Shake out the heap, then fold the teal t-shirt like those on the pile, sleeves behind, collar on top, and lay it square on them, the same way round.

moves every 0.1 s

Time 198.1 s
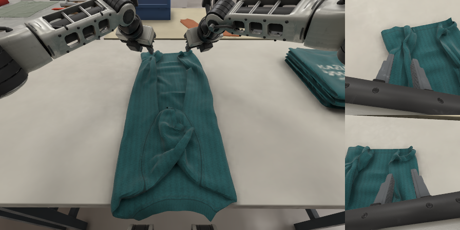C548 R521567397479570568593492537035e575518303 L475567394515578561595507468035e424531303 E500548

R511495466493487492503 L494494468494514507503
R510495466493486492500 L495495467494515507500
R509496466493486492503 L495495467493515506503
R509496465493487492500 L495495467493514506500
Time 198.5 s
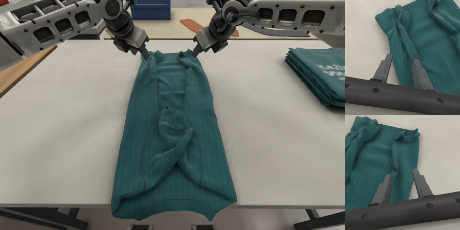C548 R525564382476578557582486555041e587513298 L472565380518584550585513448041e414529300 E500548

R509497465493487492503 L496496467494514506503
R508498466493486492500 L497497467494514506500
R507499466492486492503e508498496 L498497468494514507503e489492494
R506499465492487492500e511492491 L499498468494514507500e490491494
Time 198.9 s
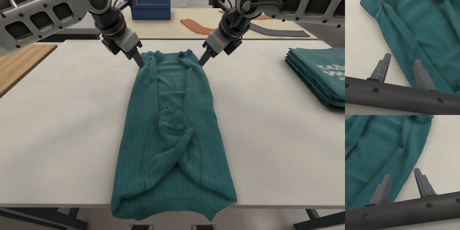C548 R529563368476586544568483571047e594511293 L471563365519590539571515431047e408527296 E500548

R505499465493487493503 L499499467494514506503
R504500465493487493500 L499500467494514506500
R503502466493487492500 L499500468494514507503
R503501466493487492500 L501500467494514507500
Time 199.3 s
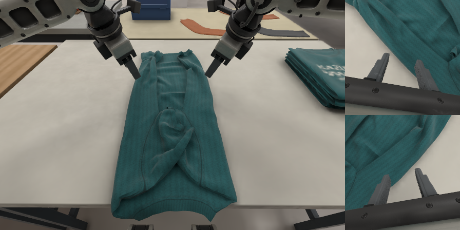C548 R531563352479593531551484584050e598508290 L470563351517595528553515417053e404525294 E500548

R502501466493487492505 L501501467494514506500
R501502466493487492500 L502502467493514506500
R500503466493487492503 L502502468493514507506
R500503466494487493500e500493497 L503502468494514507500
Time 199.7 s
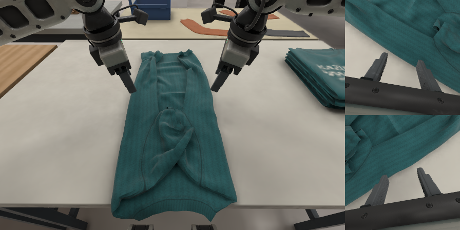C548 R531564337485597518532487594058e600506288 L471564337512598516533511406059e403525293 E500548

R500503466494487493503 L504503467494514506500
R499503466493487492500 L504504467494513506500e502496501
R499504466493488492503 L504504468494513507505e503495502
R499504466493488492500 L504504468494514507500e504497503
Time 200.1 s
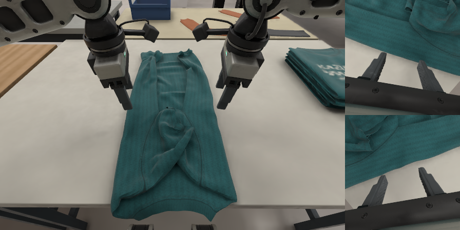C548 R531565322494600507512494599064e599503287 L473565322505600506512505401064e404523294 E500548

R499504468494488493500 L504503470495513506500
R499503480496492495500 L502502481497508503500
hold
L500500500499500500500
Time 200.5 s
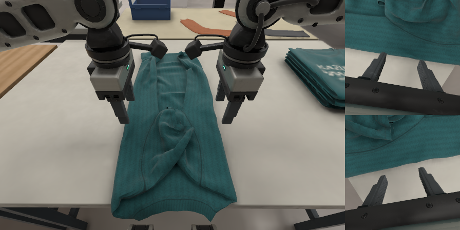C548 R531566314501600501500499600064e597502288 L474566314500600501499501400064e405523295 E500548

hold
hold
L500501500
Re500497500 Le500498500
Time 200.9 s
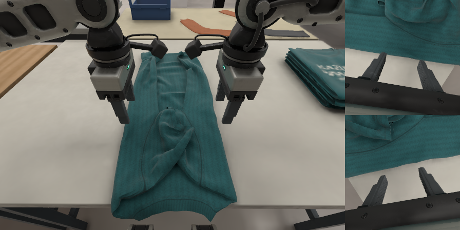C548 R531566314501600500500500600064e597503288 L474566314500600500500500400064e405523295 E500548

R499501500e500495501 Le500495500
Re500493502 Le499494500
R500501500e500493503 L500501500e499493500
Re500491503 Le499492500
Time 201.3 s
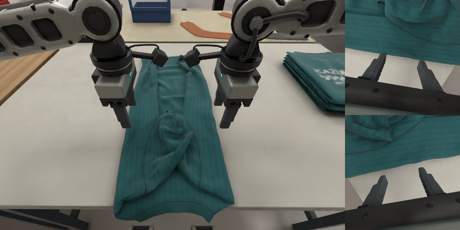C548 R531571314501600500500500600064e597505289 L474571314500600501500501400064e405526295 E500548

Re500490503 Le499492500
Re500490503 Le499491500
Re500490503 Le499491500
Re499490504 Le499491499
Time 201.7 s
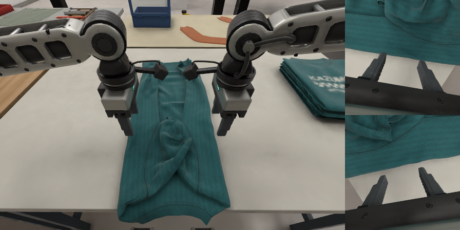C548 R531579314501600500500500600064e597508290 L474579314499600501500501400064e405529295 E500548

Re499489504 Le500490499
Re499489504 Le500489499
Re498489504 Le500489499
Re498489504 L500500500e500489499
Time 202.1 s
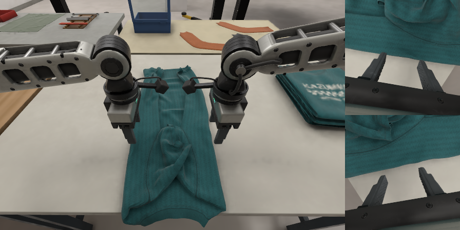C548 R531588314501600500500500600064e596513292 L474588314500600501500501400064e405534294 E500548

Re498488504 Le500489499
Re498490503 Le500490499
Re499493502 Le501492500
R500499500e499494501 L500499500e501495499
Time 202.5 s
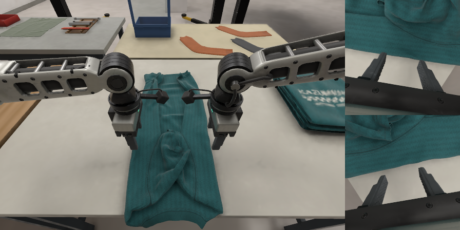C548 R531596314501600501500499600064e595516294 L474595314499600500500500400064e405537294 E500548

Re500495501 Le501495500
hold
hold
hold
hold
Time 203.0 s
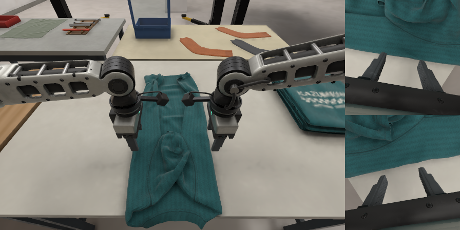C548 R531597314501600501500499600064e595516294 L474597314500600501500501400064e405537294 E500548

B498500500
B490500500
B477500500
B462500499
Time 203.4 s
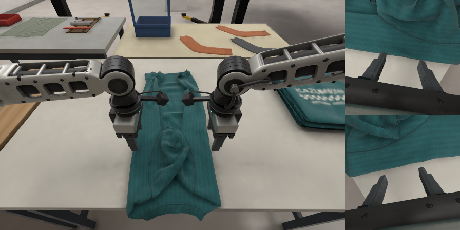C548 R531597313501600500500500600064e595516296 L474597314500600500500500400064e405537295 E500548

B450500499
B443500499
B443500500
B447500500
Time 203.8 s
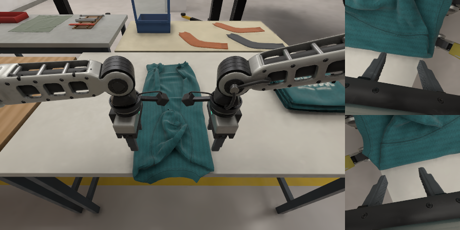C548 R531597314501600501500499600064e595516297 L474597314499600501500501400064e405537297 E500548

B456500499
B468500499
B484500500
hold
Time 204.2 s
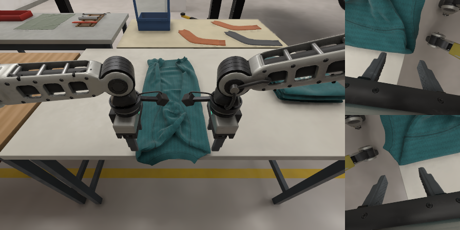C548 R531597314501600501500499600064e595516295 L474596314500600501500501400064e405537295 E500548

hold
hold
hold
hold
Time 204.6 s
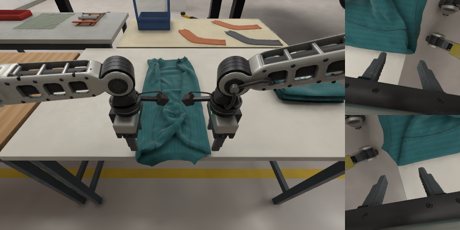C548 R531597314501600501500499600064e595516294 L474597314500600501500501400064e405537294 E500548

hold
R497510497500500500496 L500510494500500500497
R495519494500500501492 L501519488500500500494
R494522493 L501523488
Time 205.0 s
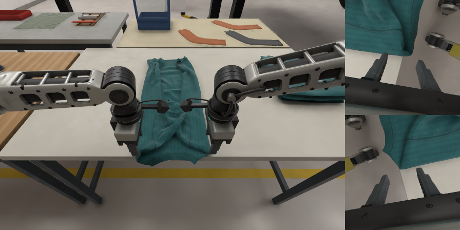C548 R530602312500600500500500600056e594518295 L474602311499600501500501400058e405539293 E500548

R496520495499500500497 L500521491
R498519497 L500519494
R499518499500500501497 L500519496499500499496
R499517500 L500517498
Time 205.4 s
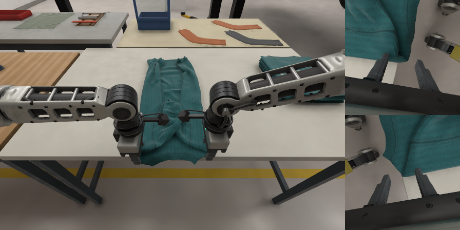C548 R528610311500600500500500600050e592523297 L474611308500600500500500400054e405544292 E500548

R500515500 L500515499
R500509500 L500509500
R500503500
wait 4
R500500501 L500499501
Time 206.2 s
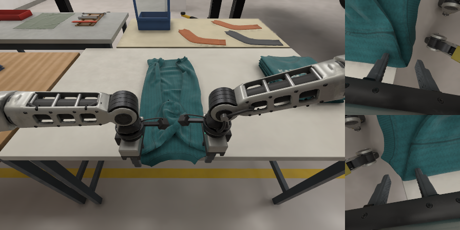C548 R528614311500600500500500600050e591526297 L474614308500600500500500400054e405546292 E500548

L500499502
hold
L500500500
hold
L500501500
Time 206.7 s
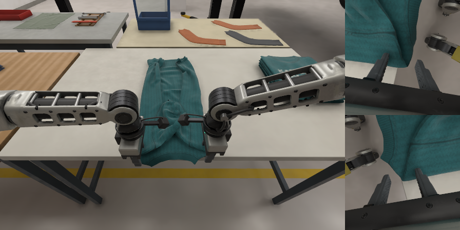C548 R528614311500600500500500600050e591526297 L474613309500600500500500400054e405546292 E500548

R500504500 L500504500
R500507500 L500508500
R500507500 L500508500
R500505500 L500506500
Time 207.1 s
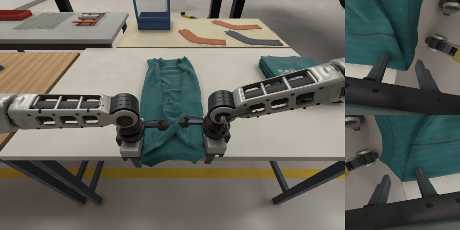C548 R528616311500600500500500600050e591527297 L474616309500600500500500400054e405547292 E500548

R500503500
R500502500500500500490 L500503500500500500490
R500502502 L500503502
R500501503499500500490 L500502503500500500479
